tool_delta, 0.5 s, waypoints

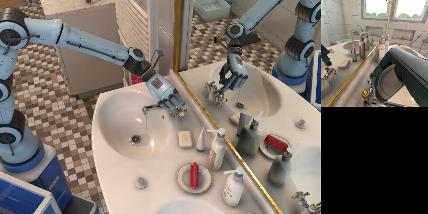R 86 862 885, 58 81 3, 38 -24 -89, 0, tips 25 52 96, 21 57 148, 7 52 88, -12 48 79, -26 46 71. Camera 1822, 0 71 71, 100 0 0

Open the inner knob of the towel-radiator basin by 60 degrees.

R489496513t500500501i500499499m500500500r500500500l500500500
